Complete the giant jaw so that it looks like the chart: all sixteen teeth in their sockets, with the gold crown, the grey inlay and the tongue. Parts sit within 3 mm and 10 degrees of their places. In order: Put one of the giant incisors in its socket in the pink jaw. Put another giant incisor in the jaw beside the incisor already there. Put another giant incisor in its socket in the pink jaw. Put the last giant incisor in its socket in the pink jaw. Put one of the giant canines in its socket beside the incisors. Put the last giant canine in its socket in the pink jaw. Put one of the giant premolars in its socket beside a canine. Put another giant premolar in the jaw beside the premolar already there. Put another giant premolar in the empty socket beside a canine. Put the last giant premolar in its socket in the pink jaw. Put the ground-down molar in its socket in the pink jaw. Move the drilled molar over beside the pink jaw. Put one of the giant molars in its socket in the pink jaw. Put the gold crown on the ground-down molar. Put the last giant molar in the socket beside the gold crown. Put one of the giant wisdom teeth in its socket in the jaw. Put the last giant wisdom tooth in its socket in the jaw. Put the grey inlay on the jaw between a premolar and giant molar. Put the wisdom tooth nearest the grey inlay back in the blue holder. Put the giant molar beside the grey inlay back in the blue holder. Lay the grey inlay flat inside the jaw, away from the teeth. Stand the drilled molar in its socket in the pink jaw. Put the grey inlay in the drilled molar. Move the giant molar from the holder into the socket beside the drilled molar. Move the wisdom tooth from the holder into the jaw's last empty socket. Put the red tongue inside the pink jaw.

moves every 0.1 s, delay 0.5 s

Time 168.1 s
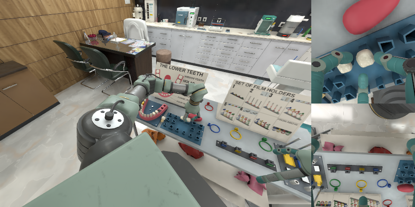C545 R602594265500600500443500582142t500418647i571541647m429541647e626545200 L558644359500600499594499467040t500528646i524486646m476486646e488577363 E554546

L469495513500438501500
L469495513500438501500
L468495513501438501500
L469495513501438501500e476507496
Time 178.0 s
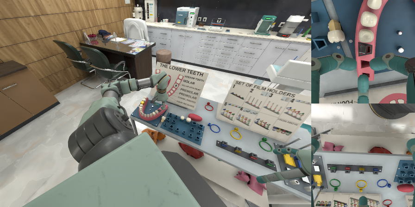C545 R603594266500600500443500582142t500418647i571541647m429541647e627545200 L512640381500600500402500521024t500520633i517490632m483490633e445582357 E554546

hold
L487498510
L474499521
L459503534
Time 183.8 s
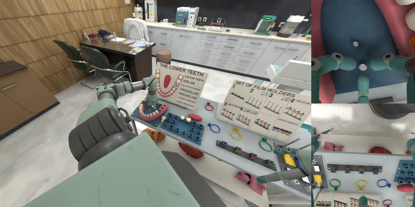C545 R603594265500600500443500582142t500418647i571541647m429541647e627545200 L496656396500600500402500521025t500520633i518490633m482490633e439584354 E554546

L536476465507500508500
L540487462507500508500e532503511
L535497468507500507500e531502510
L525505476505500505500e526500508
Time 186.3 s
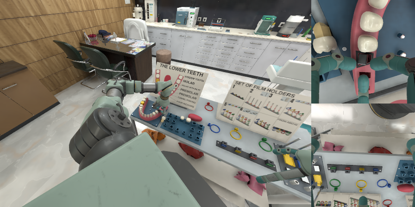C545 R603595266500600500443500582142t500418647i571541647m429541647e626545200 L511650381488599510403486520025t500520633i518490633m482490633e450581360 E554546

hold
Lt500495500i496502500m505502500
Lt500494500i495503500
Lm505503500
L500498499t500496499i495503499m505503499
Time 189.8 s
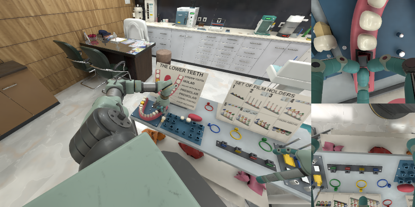C545 R603595266500600500443500582142t500418647i571541647m429541647e626545200 L511648381488599510403486520007t500516633i511492632m497498630e450580360 E554546

L488495511
L488498521498500498500
L490500530497501496500
L493502537495501494500
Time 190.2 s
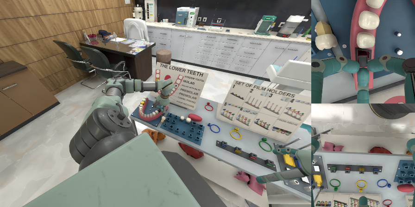C545 R603595266500600500443500582142t500418647i571541647m429541647e626545200 L511647382488599510403486521007t500516633i512492632m497498630e450579360 E554546

L495502539495500493500
L496502536495500493500
L497501532495500493500
L497501526496500495500
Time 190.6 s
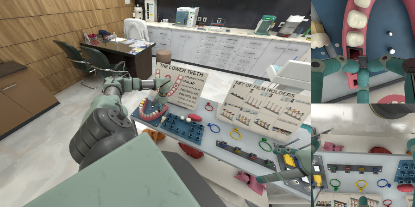C545 R603595266500600500443500582142t500418647i571541647m429541647e626545200 L508645385488599510403486521007t500516633i512492632m497498630e448577360 E554546

L497500520497500496500
hold
L499499505
hold
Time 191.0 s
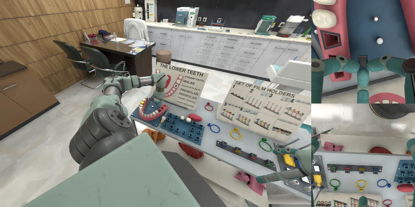C545 R603595266500600500443500582142t500418647i571541647m429541647e627545200 L507646396494600504403494521007t500516633i512492632m497498630e448577360 E554546

hold
hold
L497505501496500502500t500496498i499505499
L495512503491500504500
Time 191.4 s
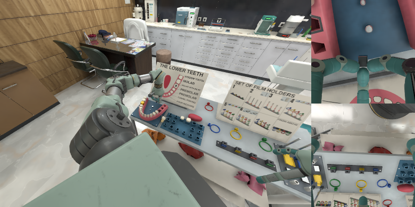C545 R603595265500600500443500582142t500418647i571541647m429541647e626545200 L506647404499600500402499522007t500516633i512492632m497498630e451578361 E554546

L494518505487500505500
L494519505486500505500
L495516503489500504500
L496511502492500504500
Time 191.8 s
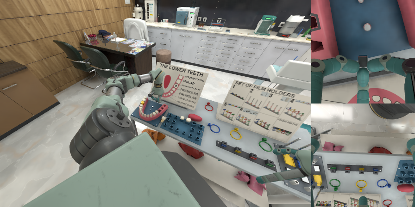C545 R603595265500600500443500582142t500418647i571541647m429541647e627545200 L506647404500600500402500522007t500516633i512492632m497498630e451578361 E554546

L497506500495500502500
hold
hold
hold
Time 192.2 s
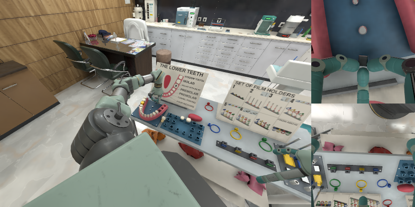C545 R603595265500600500443500582142t500418647i571541647m429541647e626545200 L504653406495599487402498522007t500515633i513492633m497498630e459580362 E554546

hold
hold
L499500498
L499501498t500497498i497504497
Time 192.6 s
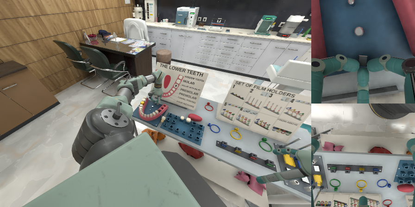C545 R603595265500600500443500582142t500418647i571541647m429541647e626545200 L503655406493598481403497522007t500515633i513492633m497498630e466581362 E554546

L499502498
L500502498
L500502498
hold
L499501498
hold
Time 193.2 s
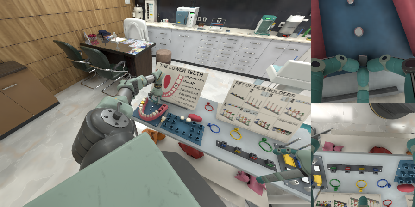C545 R603595265500600500443500582142t500418647i571541647m429541647e626545200 L503656406493598481403497522007t500515633i513492633m497498630e466581362 E554546

hold
hold
Lt500499499i499502499
Lt500500501i500501500
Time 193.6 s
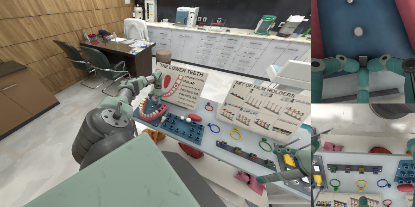C545 R603595265500600500443500582142t500418647i571541647m429541647e626545200 L503657406493598481403497522007t500515633i513492633m497498630e467582362 E554546

Lt500502500i501499500m499499500
Lt500503500i503498500m497498500
Lt500505500i504498500m496498500
Lt500506500i506497500m489494501
Lt500503500i503499500m488494502
Lm490494502
hold
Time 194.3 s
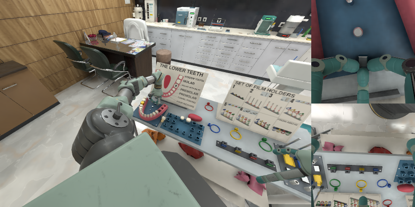C545 R603595265500600500443500582142t500418647i571541647m429541647e626545200 L503658406493598481403497522008t500516633i513492633m496498630e467582362 E554546

Lm497498501
L500497498
L500496498
L500493498
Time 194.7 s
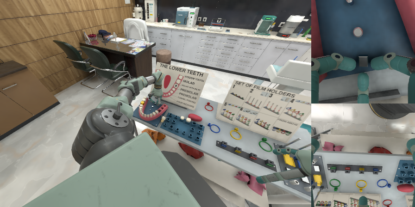C545 R603595265500600500443500582142t500418647i571541647m429541647e626545200 L503658406493598481403497522023t500522633i518489633m486492631e467582362 E554546

L499489498
L499478498
L500463498
L501449495500505499500
L503439488500513497500
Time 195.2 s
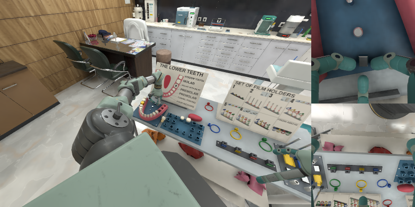C545 R603595265500600500443500582142t500418647i571541647m429541647e626545200 L503657406493598481403497522026t500522633i518489633m482490632e466582362 E554546

L507444478501527495500
L511458468501541492500
L513476461502551491500
L514488458502557490500
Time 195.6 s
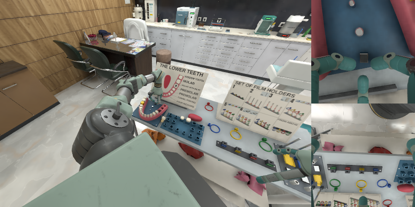C545 R603595265500600500443500582142t500418647i571541647m429541647e626545200 L503653406493598481403497522026t500522633i518489633m482490632e464580363 E554546

L515495456502559490500
L515497456502560491500
L515498455502560492500
L515498456503561493500
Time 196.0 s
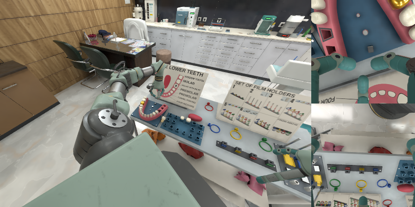C545 R603595265500600500443500582142t500418647i571541647m429541647e626545200 L505636402493598484410501543026t500522633i518489633m482489632e456571364 E554546

L515498457503559494500
L514499459504557495500
L513498463504551496500
L511499468503543497500
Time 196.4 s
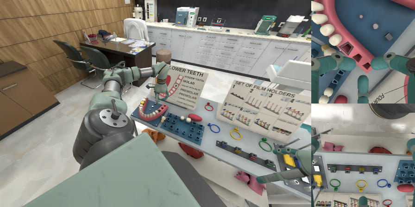C545 R603595265500600500443500582142t500418647i571541647m429541647e626545200 L510633390495599490451506587026t500522633i518489633m482489632e450568363 E554546

L508498476502532498500
L505499485501519499500
hold
hold
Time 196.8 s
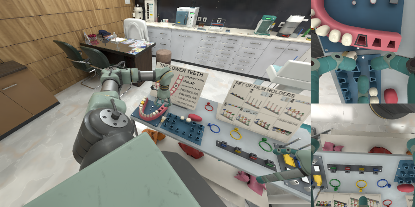C545 R603595265500600500443500582142t500418647i571541647m429541647e626545200 L515633377498600496514504599026t500522633i518489633m482489632e447567363 E554546

hold
hold
Lt500502502i502499502m498499502
Lt500515511i513493511m487492511
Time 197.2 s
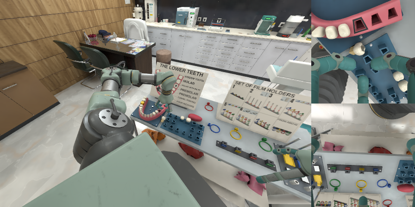C545 R603595266500600500443500582142t500418647i571541647m429541647e626545200 L518633369499600500552500586026t500522633i518489633m482489632e448567363 E554546

Lt500536516i533481516m468481517
Lt500551512i546474512m455474512
Lt500540504i540477503m460477503
Lt500527497
hold
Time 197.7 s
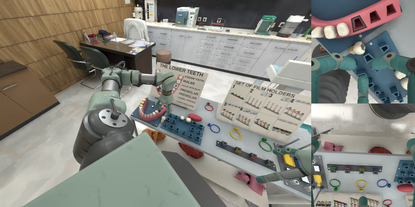C545 R603595266500600500443500582142t500418647i571541647m429541647e626545200 L518633368500600500554500584029t500523634i519489634m481489633e448567363 E554546

hold
hold
hold
L499499499500503500500t500490500i494503500m506504500
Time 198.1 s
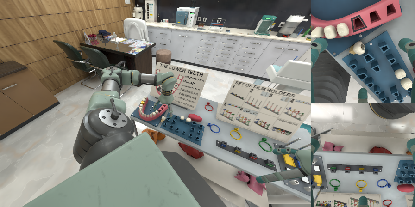C545 R603595266500600500443500582142t500418647i571541647m429541647e626545200 L518633368500600500553500585133t500574649i565462648m435462648e448567363 E554546

L499500499499507501500t500486500i490506500m511506500
L499501499498510501500t500488500i490506500m510506500
L500502499498513501500t500492500i491505500m509506500
L500502499497515501500t500494500i491505500m510506500
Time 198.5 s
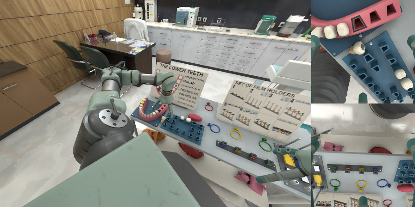C545 R603595266500600500443500582142t500418647i571541647m429541647e626545200 L518633368500600500553500585142t500582646i570460647m430459647e448567363 E554546

L500503499497518501500t500495500i490506500m510506500
L500503499496520501500t500495500i491505500m510505500
L500504498496521502500t500494500i491506500m510506500
L500504499495521501500t500492500i490506500m510506500
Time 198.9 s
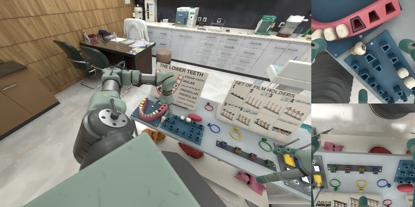C545 R603595266500600500443500582142t500418647i571541647m429541647e626545200 L518634369499600499559502581122t500569646i560465647m440465647e448567363 E554546

L500503499495522501500t500492500i490506500m510506500
L500503499495522501500t500491500i490506500m510506500
L500504499495522500500t500492500i490506500m511506500
L500504499495522500500t500492500i489506500m511506500
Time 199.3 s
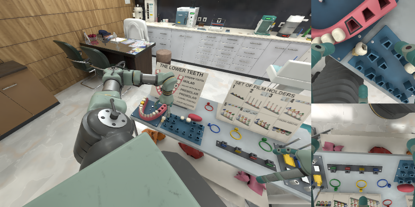C545 R603595266500600500443500582142t500418647i571541647m429541647e626545200 L518635369497600495573505568100t500562647i549472647m452472647e449567364 E554546

L500504499495522500500t500489500i489506500m510505500
L500504499495522500500t500488500i495503500m505503500
L500504499494521500500t500488500i496502500m503502500
L500504499494521499500t500492500
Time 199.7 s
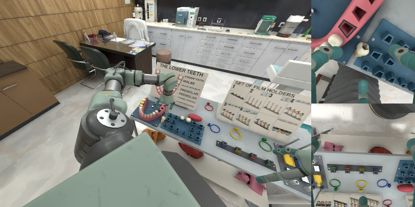C545 R603595266500600500443500582142t500418647i571541647m429541647e626545200 L518637368494599491587510549075t500551647i538479647m463479647e451568364 E554546

L500504499494521499500t500498499i493504498m506504498
L500504499494522499500t500497500i499501500m501500500
L499504499494522499500t500498500i497501499m502501499
L500504499493521498500t500495499i496502498m504502498
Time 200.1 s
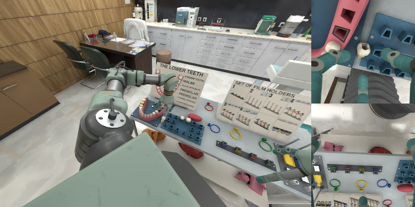C545 R603595266500600500443500582142t500418647i571541647m429541647e626545200 L518639369491599487596512526051t500539647i528484647m473484647e454568364 E554546

L499504499493521498500t500499500i501500500m499500500
L500504499493521498500t500498500i503499501m497499501
L500504499493521498500
L500504499493521497500
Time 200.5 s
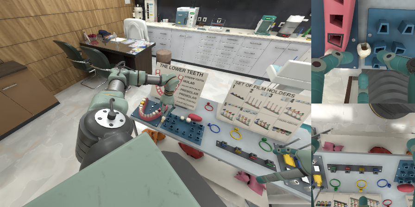C545 R603595265500600500443500582142t500418647i571541647m429541647e626545200 L518640368489598483599512503042t500533646i524486646m476486646e456568365 E554546

L500504499493521497500
L500504499493521497500
L500504499493521497500
L500504499493520496500
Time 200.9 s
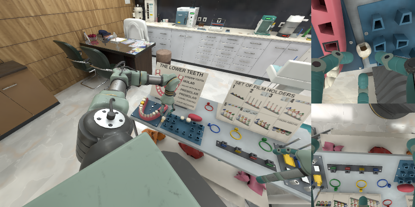C545 R603595265500600500443500582142t500418647i571541647m429541647e626545200 L518642368486597478597509480041t500530646i524486646m476486646e458569365 E554546

L500504499493519496500
L499503499493518496500
L500503499494517497500
L500503499494516497500
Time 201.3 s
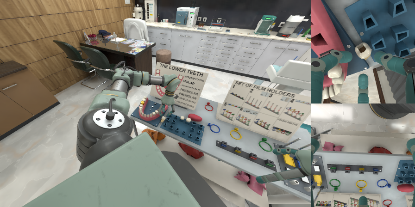C545 R603595265500600500443500582142t500418647i571541647m429541647e626545200 L518644368483595474590504458042t500529646i525486647m475486647e461569365 E554546

L500502498494515497500
L500502499494513497500
L499501499495512497500
L499502499496511497500
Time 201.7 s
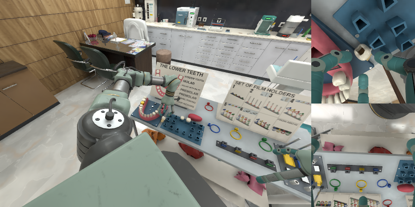C545 R603595265500600500443500582142t500418647i571541647m429541647e626545200 L518645369482594470580497440042t500529646i525486647m475486647e463570366 E554546

L500501498496510497500
L500501498496509498500
L500501498496508498500
L500500499497507498500
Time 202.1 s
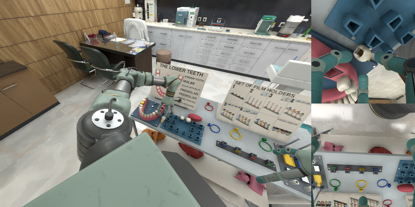C545 R603595265500600500443500582142t500418647i571541647m429541647e626545200 L518647368480592467569490428042t500529646i525486647m475486647e465570366 E554546

L499500499498506498500
L499499499499504499500
hold
hold
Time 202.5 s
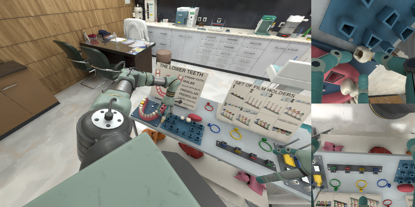C545 R603595265500600500443500582142t500418647i571541647m429541647e626545200 L518647368479591465561484422042t500529646i525486647m475486647e467570366 E554546

hold
L500499498
L500501498
L499503497
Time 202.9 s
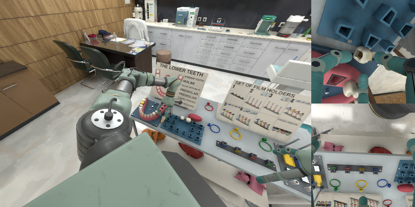C545 R603595265500600500443500582142t500418647i571541647m429541647e626545200 L517648368478591464556482419042t500529646i525486647m475486647e468570366 E554546

L498505496
L498505495
L498505495
L498505495
L498506496
L498506496
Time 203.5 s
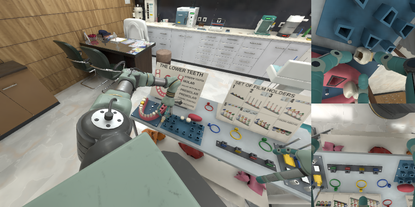C545 R603595265500600500443500582142t500418647i571541647m429541647e626545200 L517649368478591464555482419042t500529646i525486647m475486647e468571366 E554546

L498506496
L498506495
L498504496500501499500
hold
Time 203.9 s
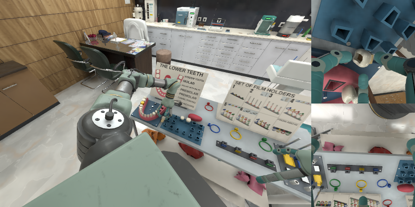C545 R603595265500600500443500582142t500418647i571541647m429541647e626545200 L517651367478591464555482419042t500529646i525486647m475486647e468572366 E554546

L499500498
L499499498500500500500
hold
hold
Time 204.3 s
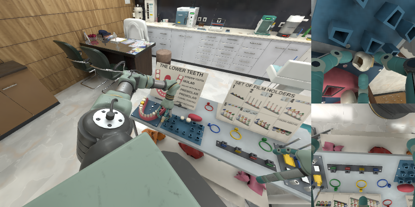C545 R603595265500600500443500582142t500418647i571541647m429541647e626545200 L516653366478591464555482419042t500529646i525486647m475486647e467573365 E554546

Lt500497500i496502500m504502500
Lt500496500i495502500
Lt500496500i495502500m504502500
Lt500496500i495503500m504502500
Lt500496500i495503500m504502500
Lt500496500i495503500m504502500
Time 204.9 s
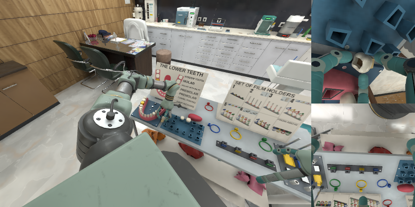C545 R603595265500600500443500582142t500418647i571541647m429541647e626545200 L516654366478591464555481418042t500529646i525486647m475486647e467573365 E554546

Lt500501500i500500499m504502500
Li501500499m504502500
Lm505502500
Lt500498499i497502499m502501499
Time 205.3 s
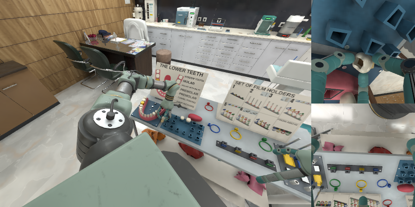C545 R603595265500600500443500582142t500418647i571541647m429541647e626545200 L516654366478591464555481418032t500525646i520488647m479488647e467573365 E554546

Lt500494498i492504497m506503496
Lt500492497i490505496m507504495
Lt500492497i491505496m509505495
L500496499t500493498i491506496m508505496
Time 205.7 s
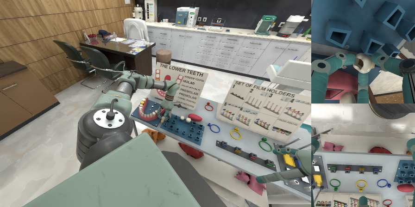C545 R603595265500600500443500582142t500418647i571541647m429541647e626545200 L516654366478591464555481418028t500524647i519489647m483490647e467573365 E554546

L500493499
L500489499
L500484498m507504497
L500479498
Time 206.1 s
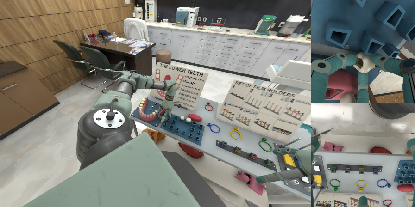C545 R603595265500600500443500582142t500418647i571541647m429541647e626545200 L516654366478591464555481418025t500523646i517490646m485491646e467573365 E554546

L499476498
L499475498
L500477499
L500483499
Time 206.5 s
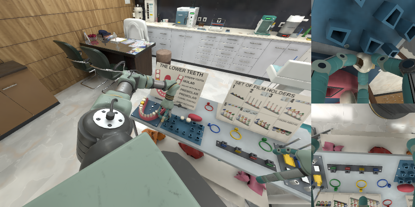C545 R603595265500600500443500582142t500418647i571541647m429541647e626545200 L516653366478591464555481418024t500523646i517489646m485491645e467573365 E554546

hold
hold
hold
hold
